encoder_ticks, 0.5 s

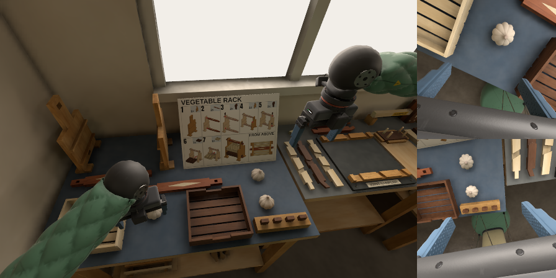R joints 100 41 -85 119 -78 96 -101, 635 -86 320, 0 0 -100, 0 -100 0, 110. L joints 40 71 -37 128 76 -102 57, 589 415 143, 6 6 -100, 15 -99 -5, 110. Torso joints 640. Camera 327 294 711, 67 -17 -72, -22 -98 2
3186,2511,1083,3401,1161,3146,901,110,2500,2857,1625,3506,2909,888,2694,110,640

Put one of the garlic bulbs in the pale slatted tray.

3185,2511,1083,3401,1161,3145,902,110,2576,2844,1541,3507,2894,889,2718,110,641
